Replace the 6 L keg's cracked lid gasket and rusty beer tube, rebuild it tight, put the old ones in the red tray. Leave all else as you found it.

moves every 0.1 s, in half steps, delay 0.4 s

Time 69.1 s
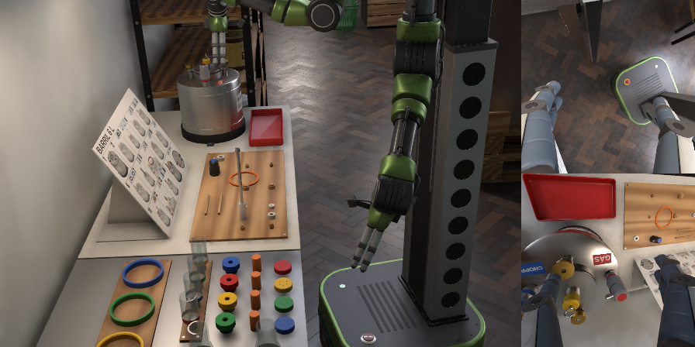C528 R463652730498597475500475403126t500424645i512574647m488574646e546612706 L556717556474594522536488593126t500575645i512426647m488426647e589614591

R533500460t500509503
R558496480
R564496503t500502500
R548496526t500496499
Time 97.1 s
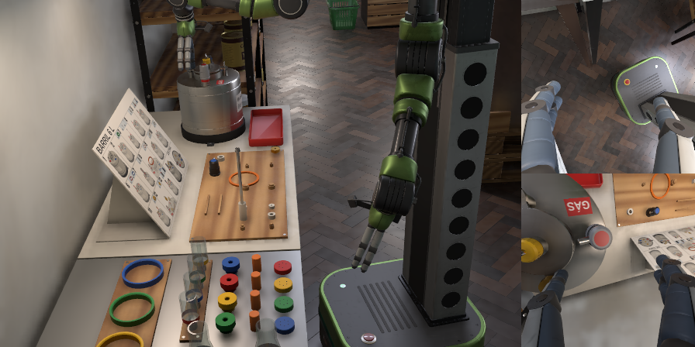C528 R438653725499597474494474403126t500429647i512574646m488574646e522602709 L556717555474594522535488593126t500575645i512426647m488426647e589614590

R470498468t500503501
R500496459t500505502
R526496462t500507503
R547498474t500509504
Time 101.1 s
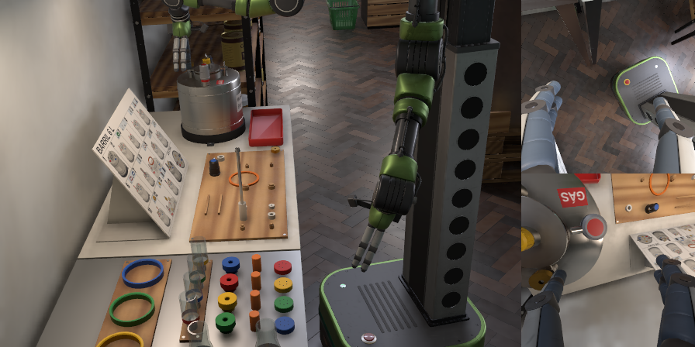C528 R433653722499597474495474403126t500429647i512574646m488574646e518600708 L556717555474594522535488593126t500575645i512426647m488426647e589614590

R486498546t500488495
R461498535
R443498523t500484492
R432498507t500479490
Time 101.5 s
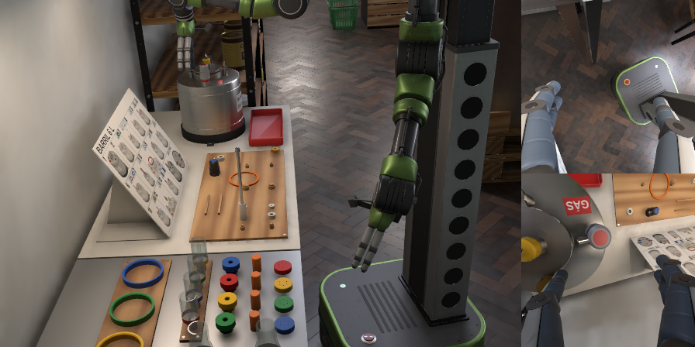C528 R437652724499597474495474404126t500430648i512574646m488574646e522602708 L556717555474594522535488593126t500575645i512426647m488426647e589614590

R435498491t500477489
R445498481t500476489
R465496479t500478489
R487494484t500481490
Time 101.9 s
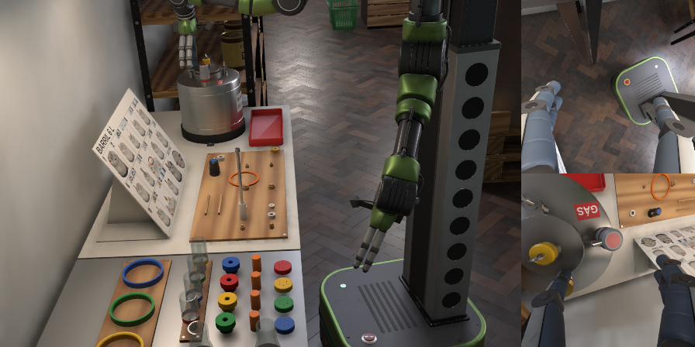C528 R437652727501597474489474404121t500436650i512574646m488574646e517598710 L557717555474594523536488593126t500575645i512426647m488426647e589614590

R507494498
R519492515t500490494
R516492534t500493496
R505492545t500494497
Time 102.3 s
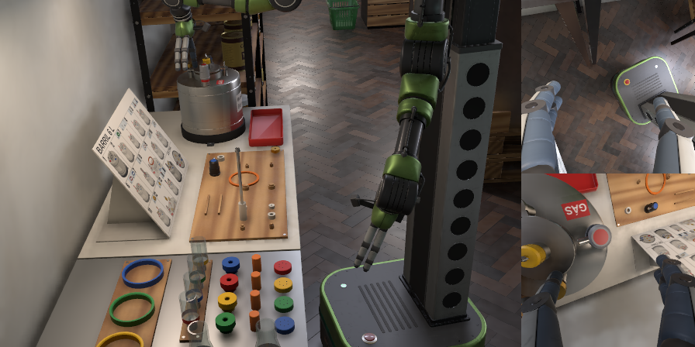C528 R436653724501597474484474405126t500421643i512574646m488574646e516598708 L557717555474594522536488593126t500575645i512426647m488426647e589615590

R484492549t500493496
R463494542t500489495
R445496527
R434498511t500480491
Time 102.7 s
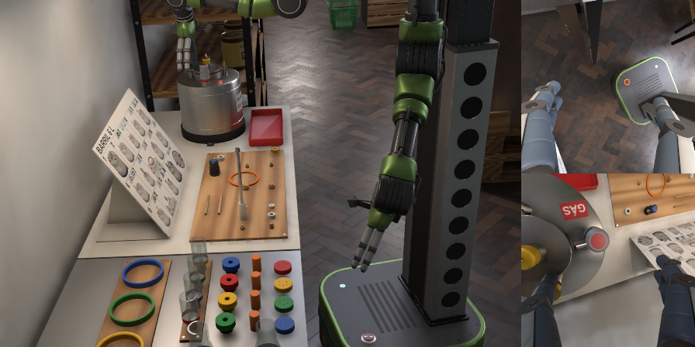C528 R437653723499596473490473404126t500420643i512574646m488574646e521601708 L555717555474594522535488593126t500575645i512426647m488426647e589614590

R435498494t500477489
R444498483t500476488
R465498479t500477488
R487496484t500481489
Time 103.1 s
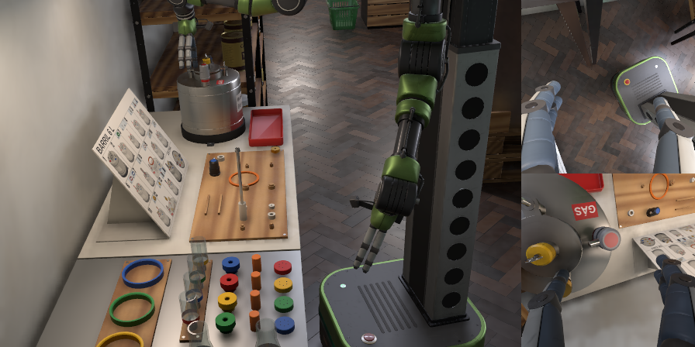C528 R437652727501596473489474404124t500433649i512574646m488574646e517598710 L557717555474594523536488593126t500575645i512426647m488426647e589614590

R508494499
R519492518t500490493
R518490535t500493495
R505492545t500493496
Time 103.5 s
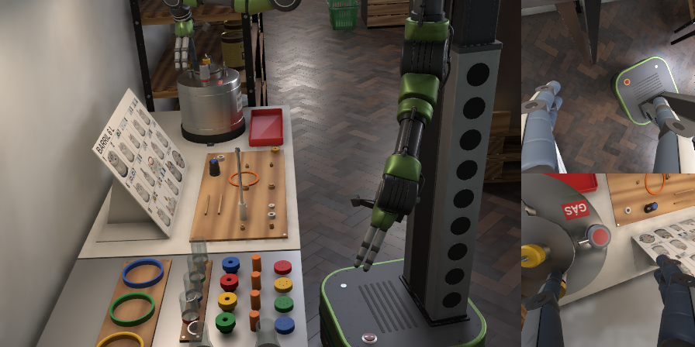C528 R436653723501597474484474405126t500420644i512574646m488574646e516598708 L557717555474594522536488593126t500575645i512426647m488426647e589615590

R485494547t500492495
R470496543t500495497
R475500537t500506503
R488498531t500510506
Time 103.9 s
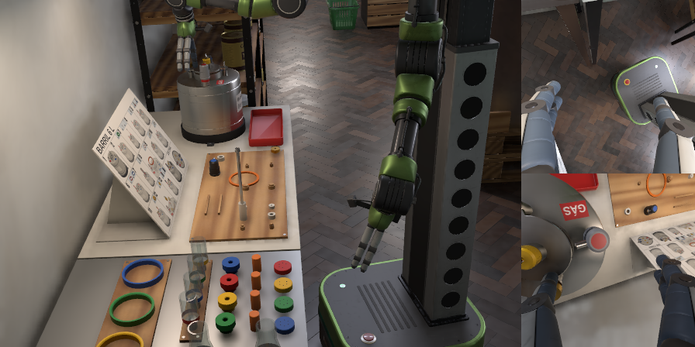C528 R437653724499596473490473404126t500422644i512574646m488574646e521602709 L555717555474594522535487593126t500575645i512426647m488426647e589614590

R499498520t500511506
hold
hold
hold
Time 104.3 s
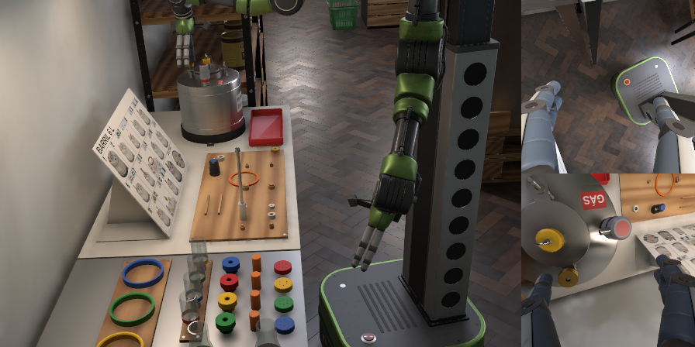C528 R434652731499597474494474404126t500414639i512574646m488574646e518599711 L556717556474594522535488593126t500575645i512426647m488426647e589614590

hold
R502500504502498501500t500503500i500497500m500497500
R502502507503496500500t500511500i500489500m500489500
R502502510504494501500t500512500i500488500m500488500
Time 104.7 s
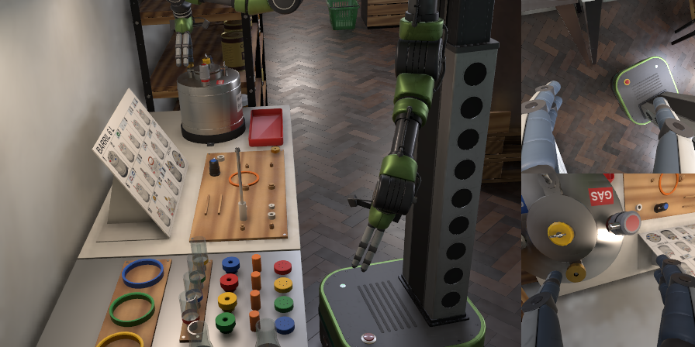C528 R434652734499597474495474403126t500424645i512574646m488574646e518599712 L556717555474594522535488593126t500575645i512426647m488426647e589614590

R502502510506494499500t500512500i500488500m500489500
R502502510506494502500t500511500i500489500m500489500
R502502510507494501500t500512500i500488500m500489500
R502502510507494501500t500501500i500488500m500489500
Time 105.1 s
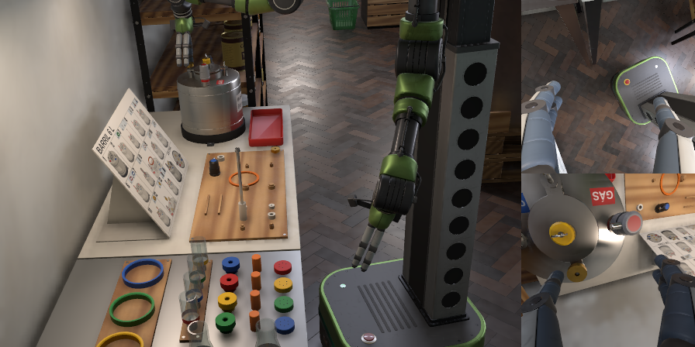C528 R434653734499597475496475403119t500431646i512567647m488567647e518599712 L556717555474594522535488593126t500575645i512426647m488426647e589614590

R502502510506492499500t500496500i500488500m500489500
R502502510504492501500i500488500m500488500
R504502511504492501500i500488500m500488500
R504502511504494501500i500488500m500488500
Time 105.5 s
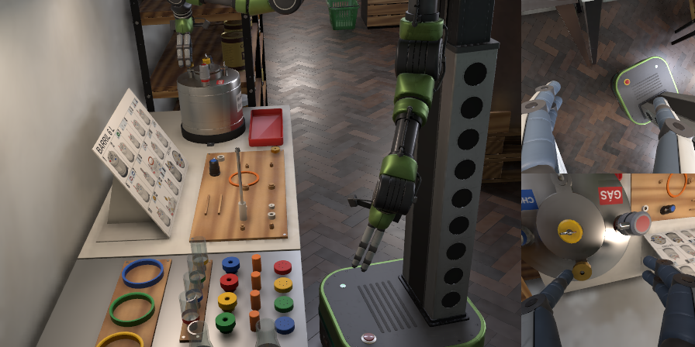C528 R434653736499598479499479402092t500444646i512553647m488553647e518599712 L556717555474594522535488593126t500575645i512426647m488426647e589614590

R504502511507494501500i500488500m500488500
R504502511507494501500i500489500m500488500
R502502510507494501500t500505500i500499499m500499499
R502502510504494501500t500503500i500497500m500497500
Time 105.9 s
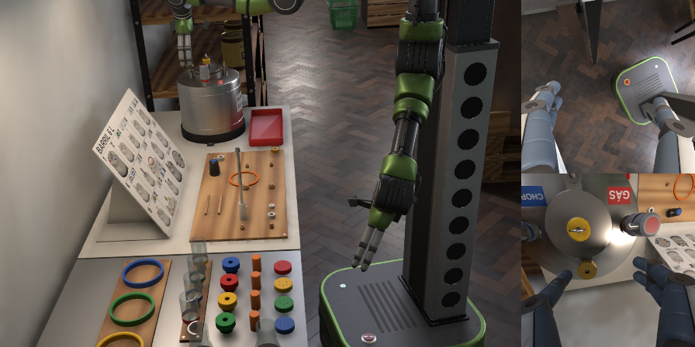C528 R434654738500598481504481402084t500439646i512539647m488540647e519599712 L556717555474594522535488593126t500575645i512426647m488426647e589614590

R502502510504494501500t500511500i500497500m500497500
R503502513506492499500t500512500
R503502513507492501500t500511500
R502502510t500511500
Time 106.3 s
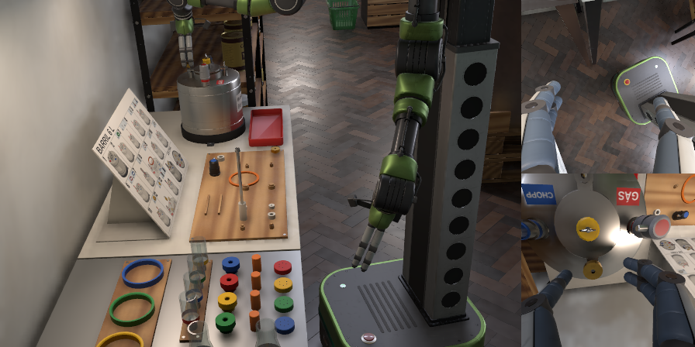C528 R434654740501599484507484401073t500439646i512529647m488530647e519600712 L556717555474594522535488593126t500575645i512426647m488426647e589614590

R502504510506494502500t500512500
R502502510504494501500t500512500
R504502511506492499500t500512500
R503502513506494499500t500501500i500499500m500499500
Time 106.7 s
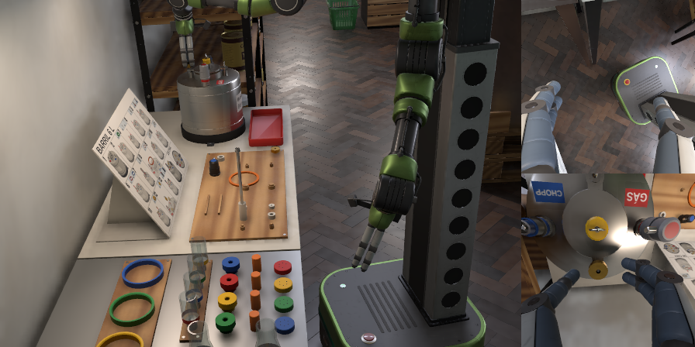C528 R434655742501599488511488401057t500453646i512527647m488527647e520600712 L556717555474594522535488593126t500575645i512426647m488426647e589614590

R502502510507494501500t500504499i500496499m500496499
R502502507504496501500t500504500i500501500m500499500
Ri500501500m500501500
Rt500505500
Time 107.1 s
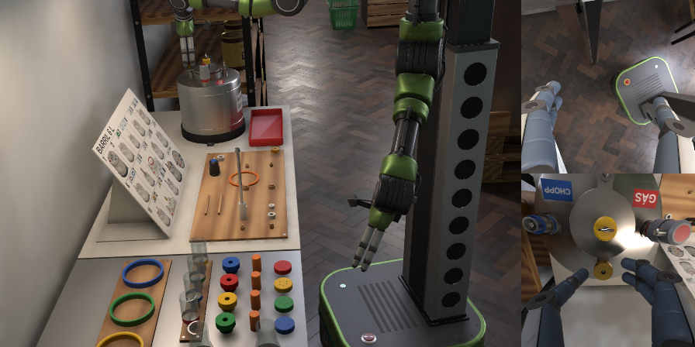C528 R434656743501600490514490401044t500465646i512526647m488527647e520600712 L556717555474594522535488593126t500575645i512426647m488426647e589614590

Rt500503499i500498500m500498500
Rt500502500i500501500m500501500
Ri500501500
Rt500504500i500496500m500495500
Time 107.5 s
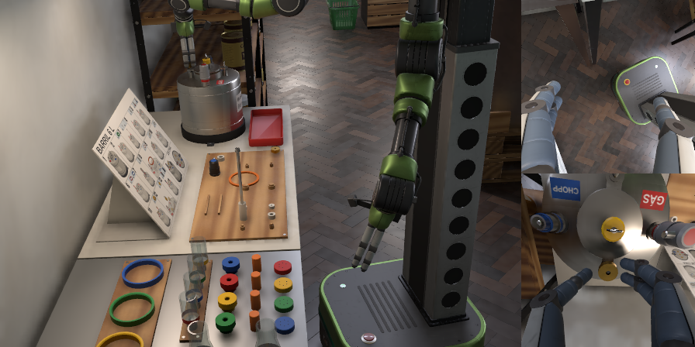C528 R434656745501600493517493402038t500471646i512526646m488526646e521601712 L556717555474594522535488593126t500575645i512426647m488426647e589614590

Rt500505500m500495500
Rt500505500
Rt500505500i500496500m500495500
Rt500505500i500496500m500495500
Rt500505500i500496500
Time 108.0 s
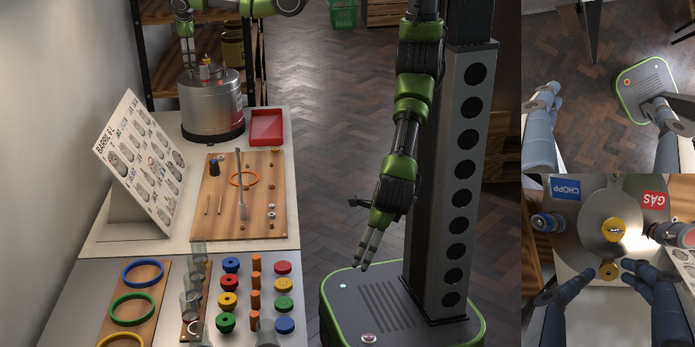C528 R434656745501600493517493402031t500475645i512523646m488523646e521601712 L556717555474594522535488593126t500575645i512426647m488426647e589614590

Rt500499500i500496500m500495500
Rt500499500i500496500m500499500
Ri500495500m500501500
Rt500501500i500499500m500499500
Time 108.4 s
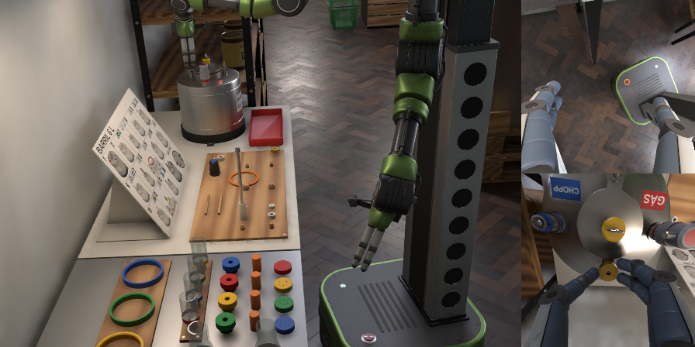C528 R434656745501600493517493402021t500480646i512519646m488518647e521601712 L556717555474594522535488593126t500575645i512426647m488426647e589614590

Rt500507498i500497499m500494498
Rt500511496i500494497m500491497
Rt500509497m500493498
Rt500509497i500494498m500492498
hold
Rt500509497i500493498m500492497
hold
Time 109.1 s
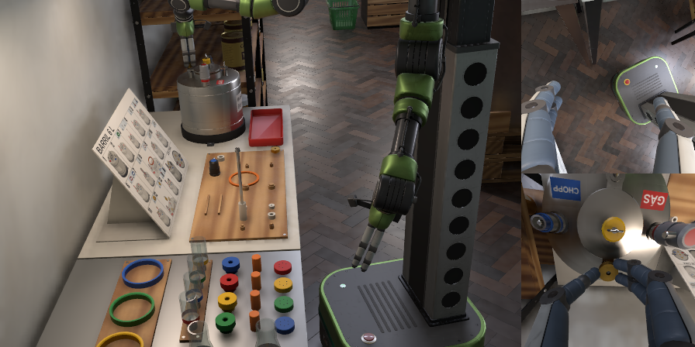C528 R434656745501600493517493402018t500481645i512515646m488516647e521601712 L556717555474594522535488593126t500575645i512426647m488426647e589614590

Rt500510497m500492497
R503496500500498500500
R503496500500490500500t500510496i500493497m500491497
R503494500500480500500
R503490500500472500500t500511496i500492497
R503484500500468500500
R503476500502468501500t500513495i500491496m500490496
R503468500502468501500i500491497
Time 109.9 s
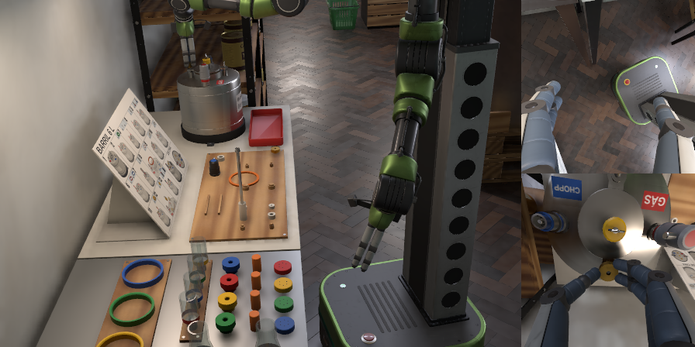C528 R434656745502600493521493403017t500481645i512515646m488516646e521601711 L556717555474594522535488593126t500575645i512426647m488426647e589614590

R503474500m500489496
R503484500500488500500t500512496
hold
R500498500
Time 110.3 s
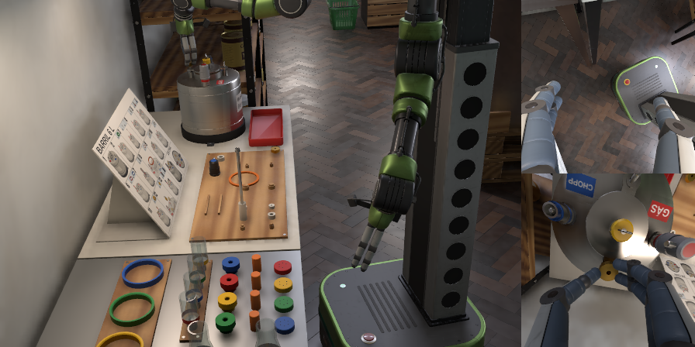C528 R434653745503600494538493408017t500482645i512515646m488516647e523602711 L556717556474594522535488593126t500575645i512426647m488426647e589614590

hold
hold
hold
R507470498500498500500
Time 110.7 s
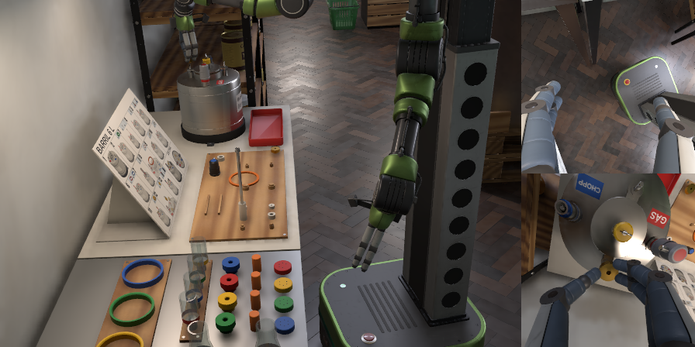C528 R434652745503600494543493410017t500482645i512515646m488516647e524602711 L556717555474594522535488593126t500575645i512426647m488426647e589614590

R511442493
R532422477500496500500
R557424456499494502500
R586448436500492500500
R604472422500492500500
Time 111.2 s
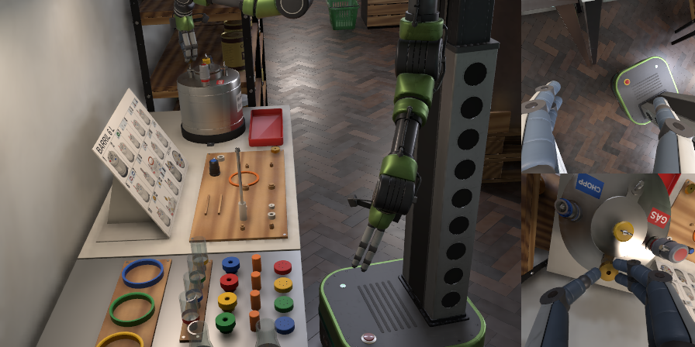C528 R434650745503600494543493410017t500482645i512515646m488516647e524602711 L556717555474594522535488593126t500575645i512426647m488426647e589614590

R613492414498492499500
R616502411498492499500
R614510410498492499500
R610518409498492499500
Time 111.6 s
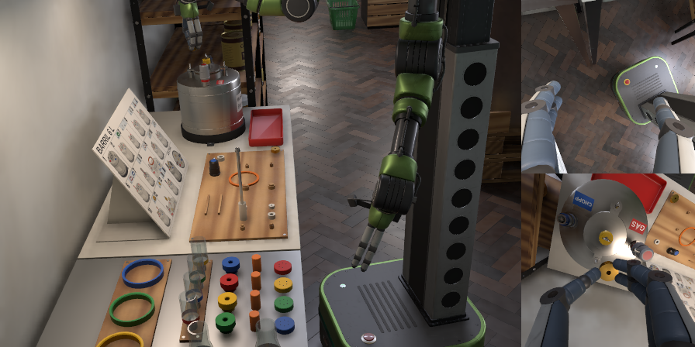C528 R443639738503600494546494412017t500482645i512515646m488516647e533607707 L556717555474594522535488593126t500575645i512426647m488426647e589614590

R604526407498494499500
R599534403498494499500
R592544399498492499500
R584552396500492500500
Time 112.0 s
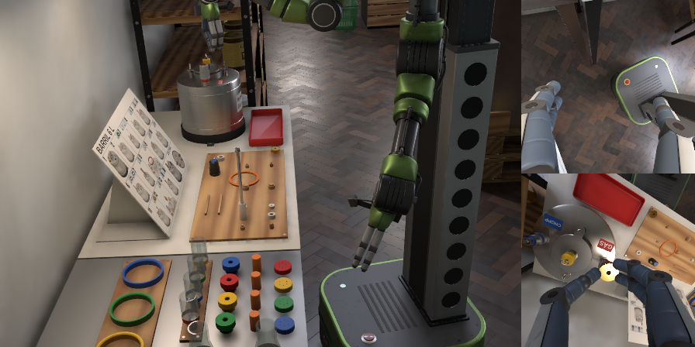C528 R462640723503600494550494414017t500482645i512515646m488516647e552613702 L556717555474594522535488593126t500575645i512426647m488426647e589614590

R574562396500492500500
R566570396500492500500
R556578396498494499500
R550582397498494499500
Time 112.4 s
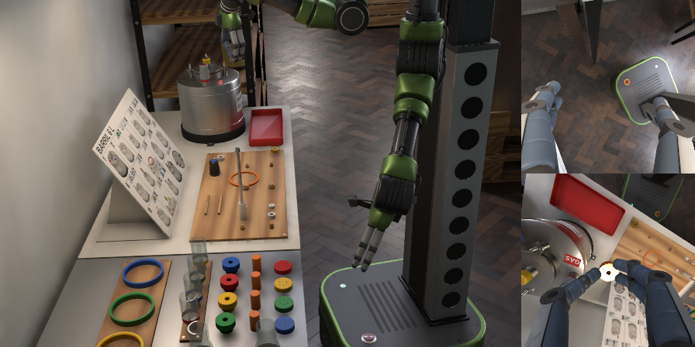C528 R476644709503600494553493415017t500482645i512515646m488516647e565614700 L556717555474594522535488593126t500575645i512426647m488426647e589614590

R543588396498494499500
R538590397498494499500
R534592398497494500500
R531594399497494500500
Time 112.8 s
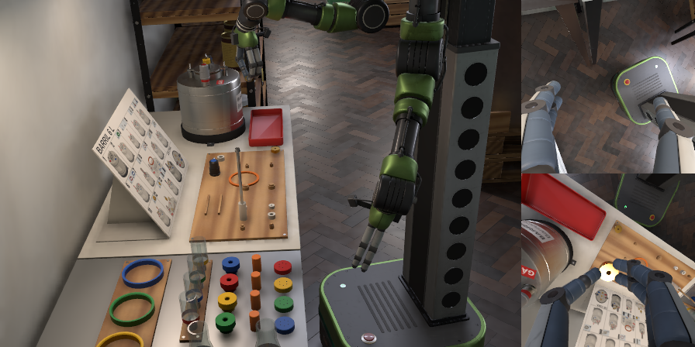C528 R488657690504600495557494418017t500482645i512515646m488516647e577614703 L556717555474594522535488593126t500575645i512426647m488426647e589614590

R530600403497494500500
R529606410497494500500
R526614423498494499500
R520620437
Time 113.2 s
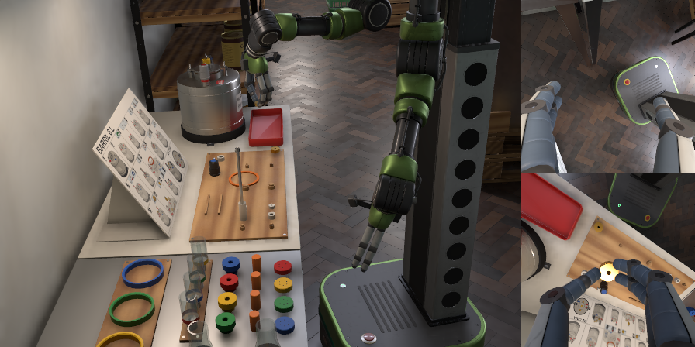C528 R493670675504600495559494420017t500482645i512515646m488516647e577614705 L556717555474594522535488593126t500575645i512426647m488426647e589614590

R517618454500496500500t500511496m500488495
R511610470
R507592485499498502500
R504574495497498500500
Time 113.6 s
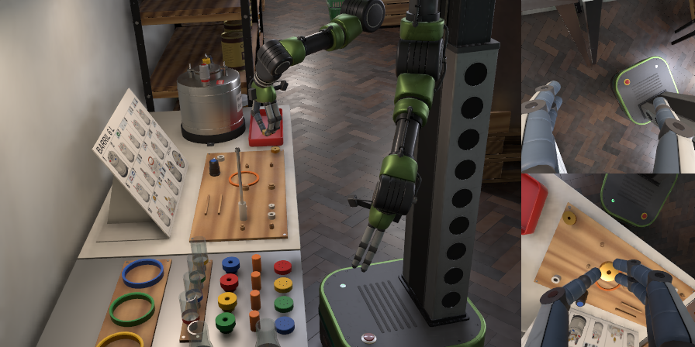C528 R498690659505600495562493422017t500482645i512515646m488516646e570614701 L556717555474594522535488593126t500575645i512426647m488426647e589614590

R503552500
R502532501
hold
hold
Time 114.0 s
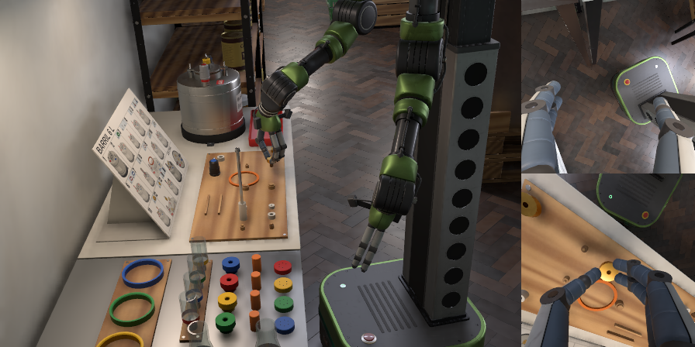C528 R499707653505600495563494423016t500482645i512515646m488516646e564614696 L556717555474594522535488593126t500575645i512426647m488426647e589614590

hold
hold
Rt500506498i500495498m500494498
R502498501t500501500i500499500m500499500
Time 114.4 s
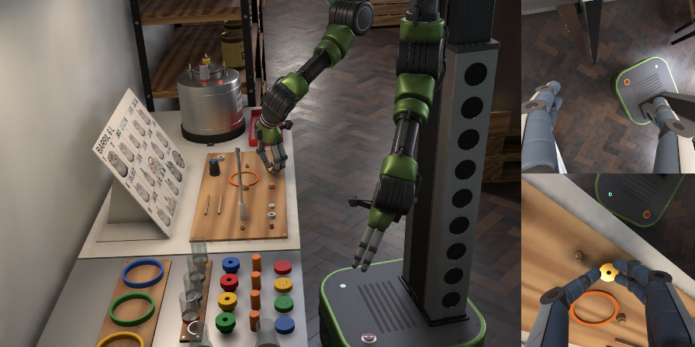C528 R499713653505600495564493423017t500482645i512515646m488516646e563614695 L556717555474594522535488593126t500575645i512426647m488426647e589614590

Rt500499500i500502500m500501500
Rt500497500i500503500m500503500
Rt500496500i500504500m500504500
Rt500492500i500510500m500510500
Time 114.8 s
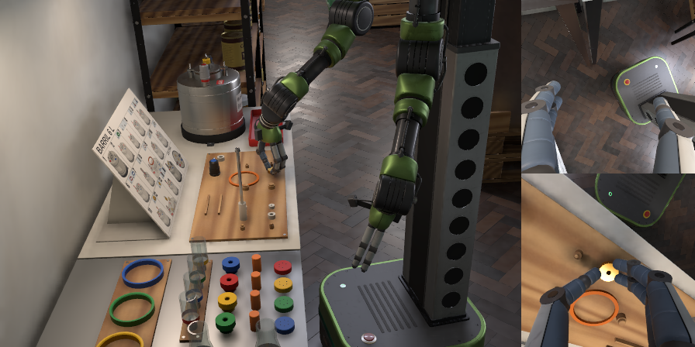C528 R499713653505600494564493423017t500481645i512515646m488516646e563614695 L556717555474594522535488593126t500575645i512426647m488426647e589614590

Rt500490500i500513500m500513500
Rm500510500
hold
hold
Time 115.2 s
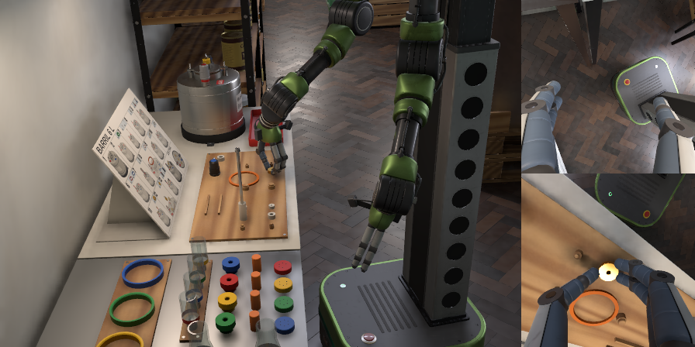C528 R499713653505600495564493423024t500477645i512519646m488519646e563614695 L556717555474594522535488593126t500575645i512426647m488426647e589614590

R500500503t500500501i500501501
hold
hold
hold
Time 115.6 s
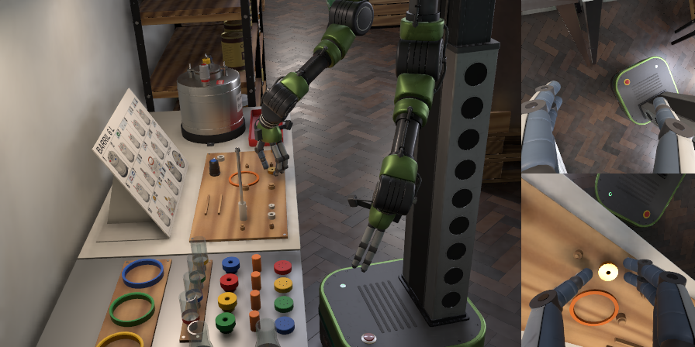C528 R499713653505600495564493423045t500468645i512531646m488531647e563614695 L556717555474594522535488593126t500575645i512426647m488426647e589614590

hold
R503466503
R502432504
R500396513
R497378526500502500500
R492370542
R486370555500504500500
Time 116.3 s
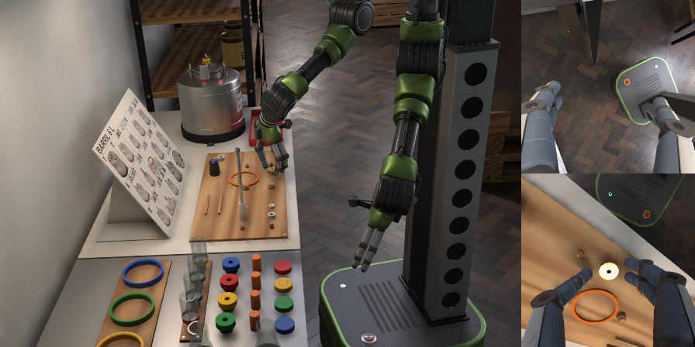C528 R499711653505600494564493423045t500469646i512531647m488531647e563614695 L556717555474594522535488593126t500575645i512426647m488426647e589614590

R482378573
R478386585500504500500
R475394598503504500500
R471400603502506501500
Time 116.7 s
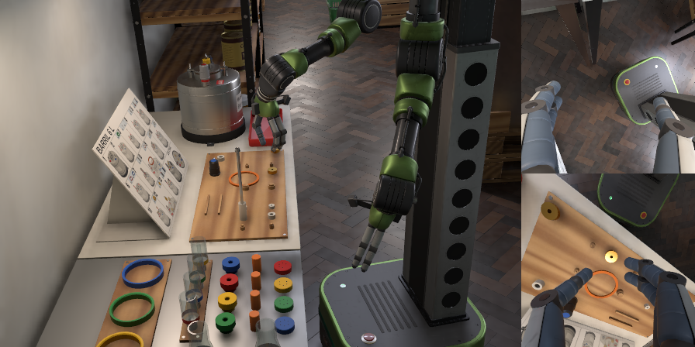C528 R498689659504600494563493423045t500469646i512531647m488531647e571614703 L556717555474594522535488593126t500575645i512426647m488426647e589614590

R473404607
R471406605500504500500
R468408606501504498500
R464412607503506500500
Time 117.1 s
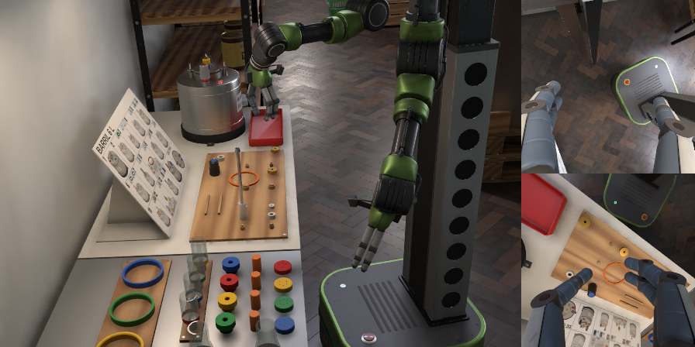C528 R493671673504600494561493421045t500469646i512531647m488531647e577614705 L556717555474594522535488593126t500575645i512426647m488426647e589614590

R457418610
R450422612502506501500
R445430612
R438436614502506501500
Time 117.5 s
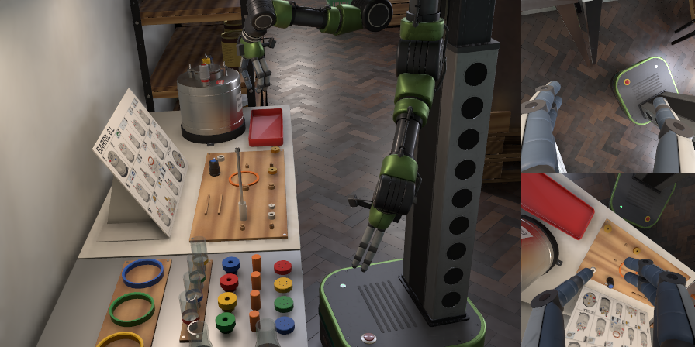C528 R488656690505600494559492420045t500469646i512531647m488531647e578614703 L556717555474594522535488593126t500575645i512426647m488426647e589614590

R431448614502506501500
R424458613502506501500
R416468610502506501500
R412478609503506500500
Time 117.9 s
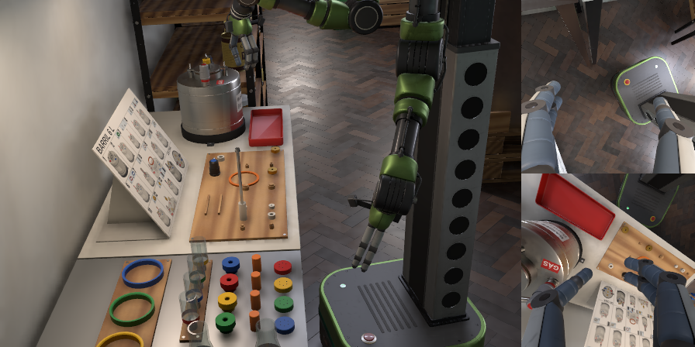C528 R479644708504600493557492418045t500469646i512531647m488531647e569614700 L556717555474594522535488593126t500575645i512426647m488426647e589614590

R407488608503506500500
R410502605502506501500
R419534594502506501500
R434566575502506501500
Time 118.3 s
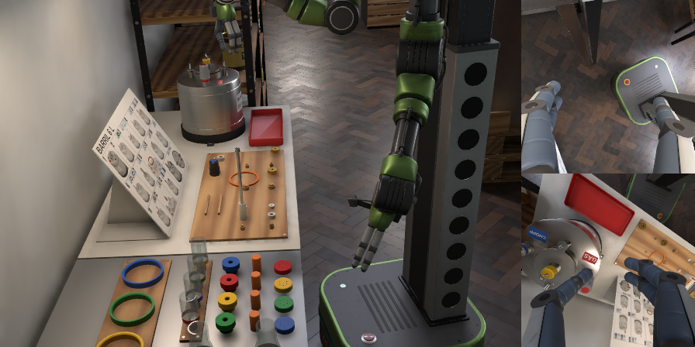C528 R468639724504600494554493416045t500469646i512531647m488531647e557614702 L556717555474594522535488593126t500575645i512426647m488426647e589614590

R458588548
R480592525
R495578509500502503500
R502556501
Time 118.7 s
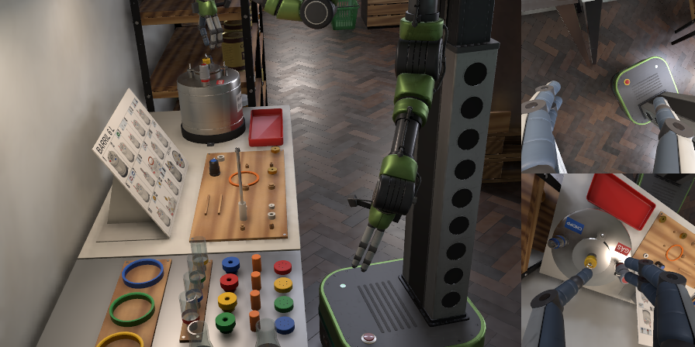C528 R451642742504600494551493414045t500469646i512531647m488531647e538609708 L556717555474594522535488593126t500575645i512426647m488426647e589614590

R501532498
hold
R501504498
hold
